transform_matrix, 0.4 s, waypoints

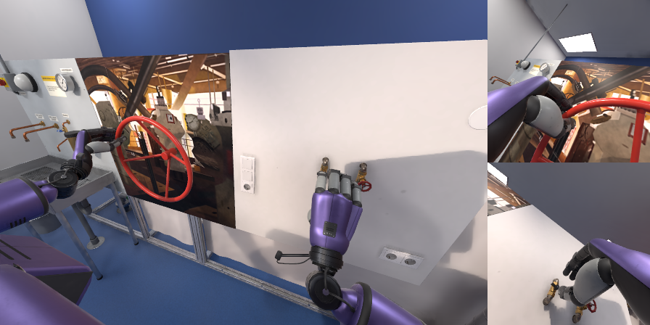R 766 -36 1168, 100 0 0, 0 0 100, 34, tips 27 51 217, 37 111 219, 7 112 219, -22 112 213, -48 117 191. L 720 949 1247, 99 -13 -9, -16 -84 -52, 3, tips 24 -70 215, 37 -100 220, 7 -98 218, -21 -100 213, -48 -100 191. Camera 131 34 1557, 82 33 -47, 37 -93 -1
right matrix: 0.001 0.000 1.000 0.766 1.000 0.001 -0.001 -0.036 -0.001 1.000 0.000 1.168; gripper: 0.034; thumb: 0.027 0.051 0.217; index: 0.037 0.111 0.219; middle: 0.007 0.112 0.219; ring: -0.022 0.112 0.213; little: -0.048 0.117 0.191
left matrix: 0.010 -0.158 0.987 0.720 -0.533 -0.836 -0.128 0.949 0.846 -0.525 -0.093 1.247; gripper: 0.003; thumb: 0.024 -0.070 0.215; index: 0.037 -0.100 0.220; middle: 0.007 -0.098 0.218; ring: -0.021 -0.100 0.213; little: -0.048 -0.100 0.191

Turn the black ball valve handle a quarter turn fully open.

right matrix: -0.005 0.000 1.000 0.813 1.000 0.001 0.005 -0.036 -0.001 1.000 0.000 1.169; gripper: 0.029; thumb: 0.027 0.056 0.216; index: 0.037 0.107 0.218; middle: 0.007 0.109 0.218
left matrix: 0.013 -0.151 0.988 0.716 -0.534 -0.837 -0.120 0.951 0.845 -0.526 -0.092 1.248; gripper: 0.034; thumb: 0.026 -0.047 0.216; index: 0.037 -0.118 0.219; middle: 0.007 -0.119 0.218; ring: -0.022 -0.117 0.213; little: -0.049 -0.121 0.191
